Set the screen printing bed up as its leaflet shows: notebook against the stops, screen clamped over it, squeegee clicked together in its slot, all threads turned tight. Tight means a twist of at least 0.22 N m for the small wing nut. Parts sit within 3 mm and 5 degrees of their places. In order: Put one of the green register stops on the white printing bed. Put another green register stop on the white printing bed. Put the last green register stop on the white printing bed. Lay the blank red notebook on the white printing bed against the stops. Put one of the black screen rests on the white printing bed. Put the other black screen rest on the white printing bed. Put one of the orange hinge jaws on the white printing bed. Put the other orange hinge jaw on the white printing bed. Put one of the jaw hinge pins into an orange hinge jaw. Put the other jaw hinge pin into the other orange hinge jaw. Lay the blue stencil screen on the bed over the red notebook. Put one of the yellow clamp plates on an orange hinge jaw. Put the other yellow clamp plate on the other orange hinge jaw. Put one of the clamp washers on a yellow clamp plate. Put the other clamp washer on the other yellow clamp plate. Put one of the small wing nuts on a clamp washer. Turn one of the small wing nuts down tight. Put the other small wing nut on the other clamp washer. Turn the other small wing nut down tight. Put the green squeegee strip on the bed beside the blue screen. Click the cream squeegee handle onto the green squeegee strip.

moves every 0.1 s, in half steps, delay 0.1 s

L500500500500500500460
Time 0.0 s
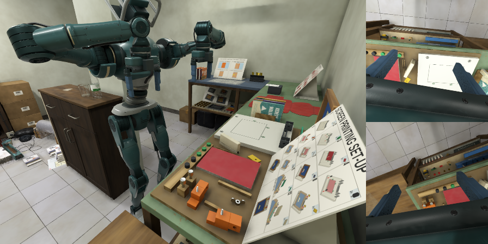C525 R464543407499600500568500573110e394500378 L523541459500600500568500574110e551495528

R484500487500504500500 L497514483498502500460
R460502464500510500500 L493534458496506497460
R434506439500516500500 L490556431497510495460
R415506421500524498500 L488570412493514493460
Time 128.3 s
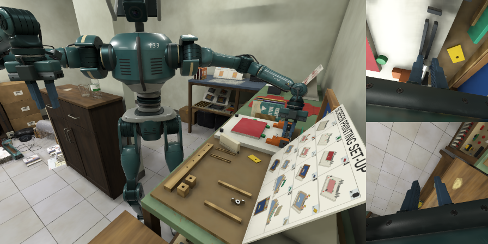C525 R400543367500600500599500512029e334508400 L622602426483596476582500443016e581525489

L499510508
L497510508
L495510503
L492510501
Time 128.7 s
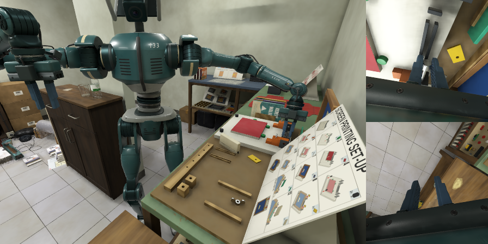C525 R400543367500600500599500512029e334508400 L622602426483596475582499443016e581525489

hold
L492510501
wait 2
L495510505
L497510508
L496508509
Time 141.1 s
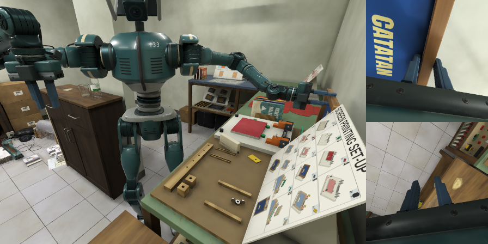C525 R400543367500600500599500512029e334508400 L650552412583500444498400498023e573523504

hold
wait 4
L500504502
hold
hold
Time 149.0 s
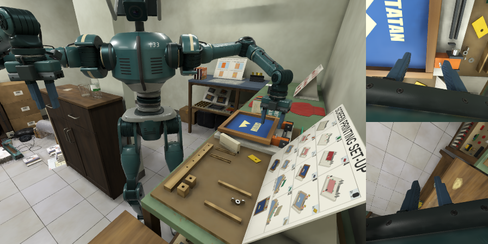C525 R400543367500600500599500512029e334508400 L598587423501600502569501428063e581505490

L417510410500528500500
L418524414500526500500
L425542419500524500500
L447558444500520500500
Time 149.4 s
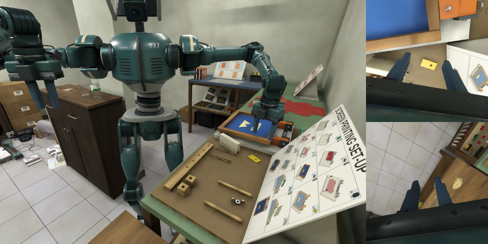C525 R400543367500600500599500512029e334508400 L581590403501600502553501415063e586511473

L471566468500514502500
L488548488
L496520497498502500500
hold
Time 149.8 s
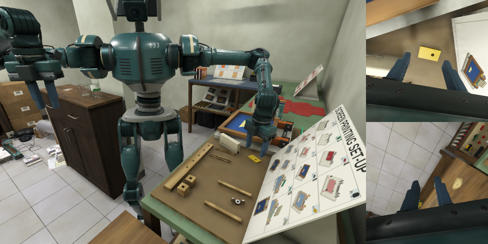C525 R400543367500600500599500512029e334508400 L573602394500600502543502410063e587517460

hold
hold
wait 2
L502498498
hold
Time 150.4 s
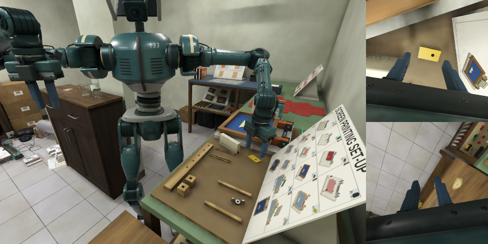C525 R400543367500600500599500512029e334508400 L573602394501600501543501410063e587517460

hold
hold
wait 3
L500522498
L503542496
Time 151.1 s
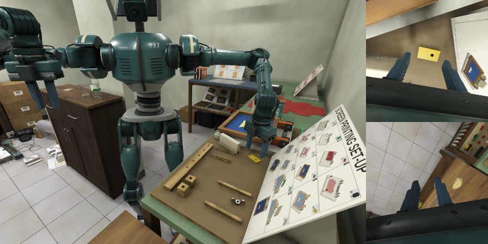C525 R400543367500600500599500512029e334508400 L573602394501600501543501410063e587517460

L505542497
L502530498
L500516500
L500506500498500500500
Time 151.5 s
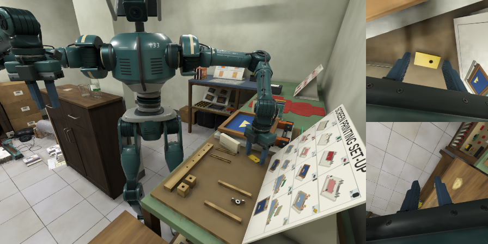C525 R400543367500600500599500512029e334508400 L574610393501600501543501410063e587520457

hold
L500502500500500500460
L500502500500500500460
L500502500500500500460
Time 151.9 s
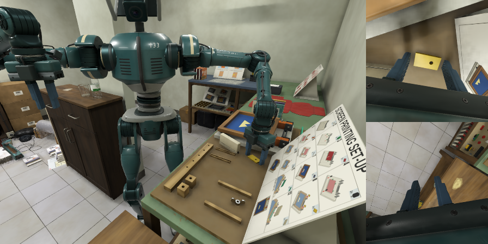C525 R400543367500600500599500512029e334508400 L574611393501600501543500410062e587520457

L500502500500500500460
L500502498500500500490
L500502498500500500490
L500502498500500500490
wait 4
L502468500500498500500
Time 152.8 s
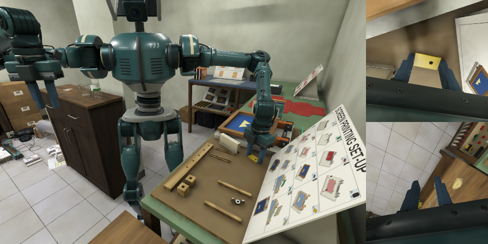C525 R400543367500600500599500512029e334508400 L574610393501600501543500410047e587520457

L505430505500494500500
L519402520500488500500
L538394539500484500500
L560412564500480502500
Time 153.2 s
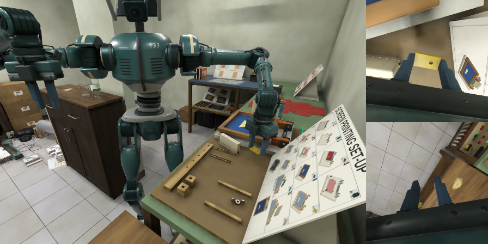C525 R400543367500600500599500512029e334508400 L575598395502600500547500412047e587515463

L577440581502478502500e485464593
L587468591500476500500e478472589
L590488596500476500500e475480581
L594498598500476500500
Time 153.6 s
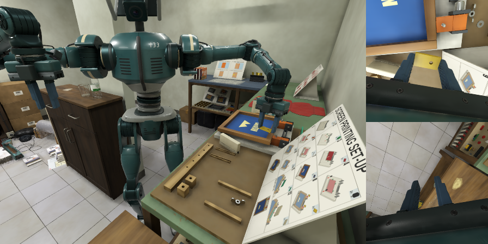C525 R400543367500600500599500512029e334508400 L588584409501600501559500419047e584508483

L594498596500476500500
L594500598500476498500
L594500598500478498500
L594500598500478500500e485500528
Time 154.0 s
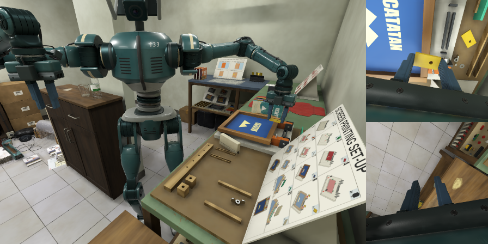C525 R400543367500600500599500512029e334508400 L610583433501600500574500432047e578504496

L591504594500480500500e491504517
L573522576500484498500e497510508
L550536550500490498500
L524528523
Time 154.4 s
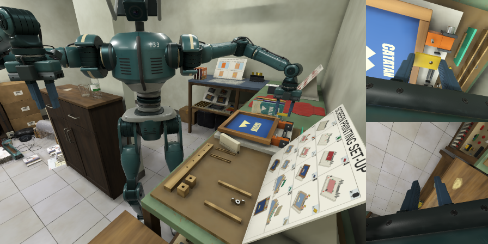C525 R400543367500600500599500512029e334508400 L628585453500600500583500444047e576504500

L507510505
hold
hold
L500500500
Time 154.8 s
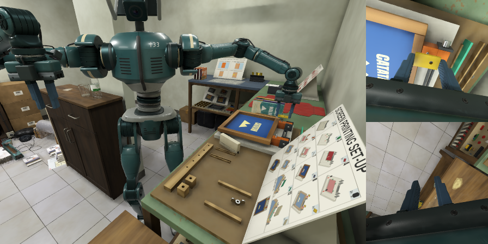C525 R400543367500600500599500512029e334508400 L631588456501600501584500445047e577506499

hold
L497506504
L495516507502498500500
L495522507
L497524506
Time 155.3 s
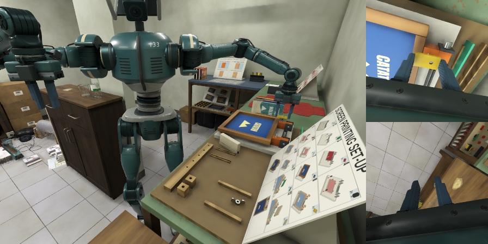C525 R400543367500600500599500512029e334508400 L631590457501600501584500446047e577506499

L500522502
L500522500
L498518500
hold
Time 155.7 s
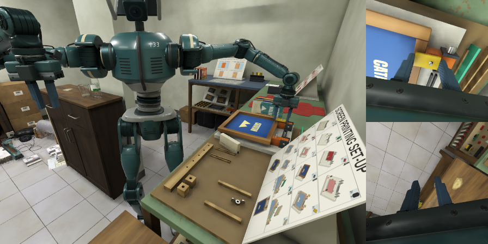C525 R400543367500600500599500512029e334508400 L630595457501600502584500446047e577507498

hold
hold
L500502500500500500510
L500502500500500500509
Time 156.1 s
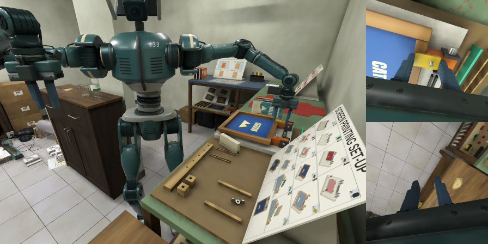C525 R400543367500600500599500512029e334508400 L630596457501600501584500446047e577507498

hold
hold
L500498500
L500480500
L500458500
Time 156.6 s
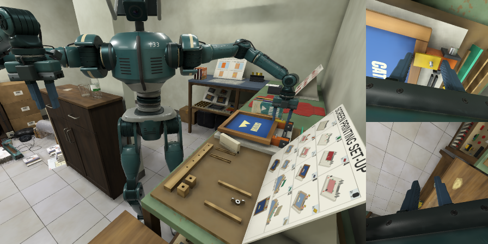C525 R400543367500600500599500512029e334508400 L630596457501600502584500446056e577507498

L500440500
L500440500
L500460500
hold
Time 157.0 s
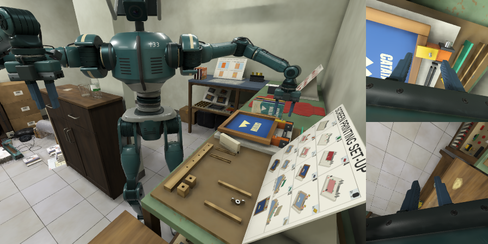C525 R400543367500600500599500512029e334508400 L630585457501600501584500446056e575504501

hold
hold
hold
hold
B497502497
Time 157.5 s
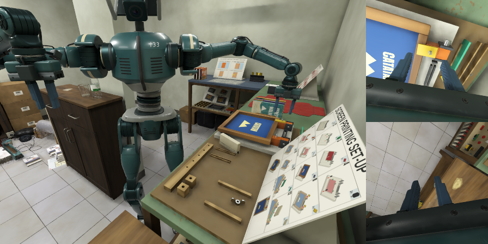C525 R400543367500600500599500512029e334508400 L630583457501600501584500446056e575503501

B488509488
B477517475
B467525464
B461530458
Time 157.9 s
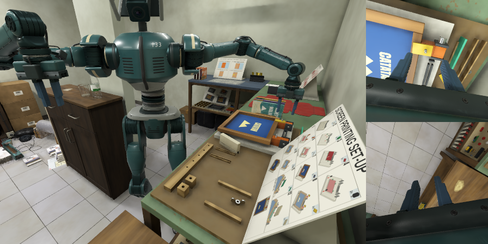C525 R399543377500600500600500507029e335508410 L633583455501600502581500442056e579503502

B459532455
B462529458
B468525464
B478517476
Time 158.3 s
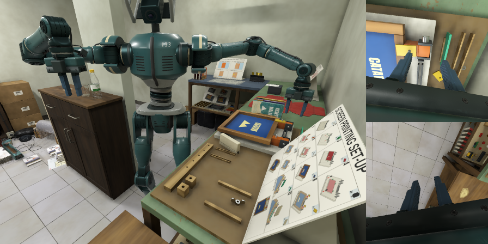C525 R400543403500600499600500494029e340508443 L642583450501600501573500432056e594503503

B490508488
hold
hold
hold
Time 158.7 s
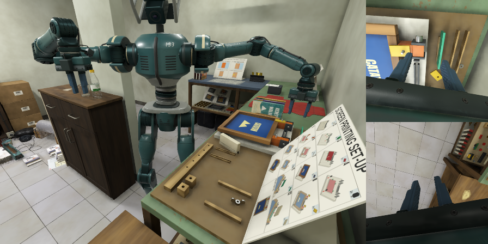C525 R400543408500600500600500491029e343508455 L644583448501600501571500430056e600503503

hold
hold
hold
hold
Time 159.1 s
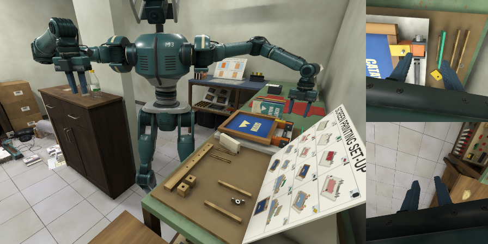C525 R400543408500600500600500491029e342508454 L644583448501600501571500430056e599503503

hold
L493512470502480498487
L485524438507458495500
L481534417509442494500
